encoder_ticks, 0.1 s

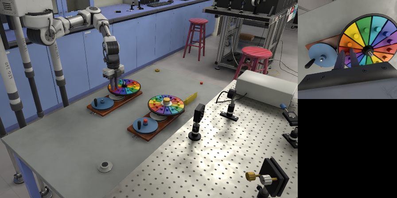R joints -90 95 103 134 -84 -77 151, 550 143 78, 0 0 -100, 26 97 0, 16. Torso joints 642. Base. Camera 1212 -791 693, -37 77 -52, 89 45 2
1022,3132,3225,3573,1089,1174,3769,16,642,0,0,2048

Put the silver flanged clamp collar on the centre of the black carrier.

1016,3141,3199,3575,1060,1164,3777,52,642,0,0,2048
